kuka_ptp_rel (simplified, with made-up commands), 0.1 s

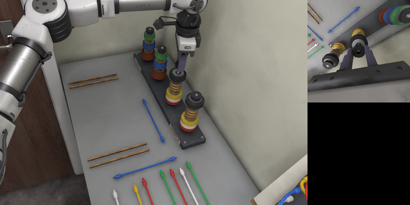R joints -29 108 96 69 -109 -90 12, 857 -68 1015, 1 -1 -100, 78 63 0, 31. Torso joints 631. Base. Camera 250 -369 1555, 57 36 -74, 61 -79 8

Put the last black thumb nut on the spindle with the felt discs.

PTP_REL {A1 -0.02, A2 -0.17, A3 0.05, A4 0.12, A5 0.14, A6 0.15, A7 -0.07}
GRIP(22.3)
